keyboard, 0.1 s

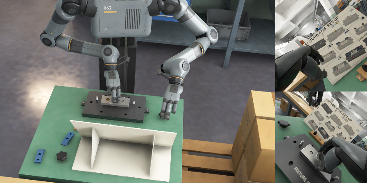R -46 1275 1377, 3 99 -13, 13 -13 -98, 33, tips 17 22 123, 26 71 125, 6 72 125, -14 42 56. L 182 1178 1172, -8 94 -33, 22 34 91, 32, tips 17 -23 124, 26 -71 125, 6 -71 125, -13 -40 67. Base. Camera 1350, 3 67 74, 100 -5 0

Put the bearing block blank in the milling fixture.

R> f3 x15
